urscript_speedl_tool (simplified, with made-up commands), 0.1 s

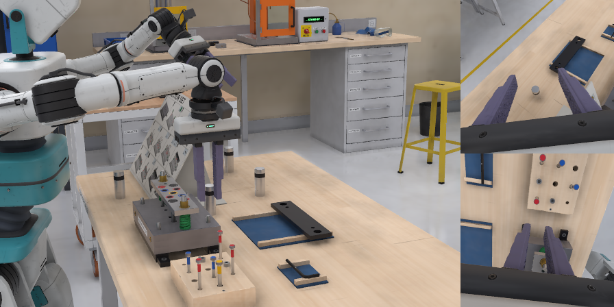R -56 464 1370, 0 100 1, -95 0 -32, 24. L -24 315 1873, 68 64 -36, -47 0 -88, 72. Base. Camera 636, -1 27 96, 100 3 0

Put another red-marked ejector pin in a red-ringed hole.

right: speedl(in_tool([0.140, -0.029, 0.084, 0.00, 0.00, 0.00]), a=5)
right: rq_move(207)
left: speedl(in_tool([0.000, 0.000, 0.000, 0.00, 0.00, 0.00]), a=5)
left: rq_move(112)
set_base([0.000, 0.000, 0.00])
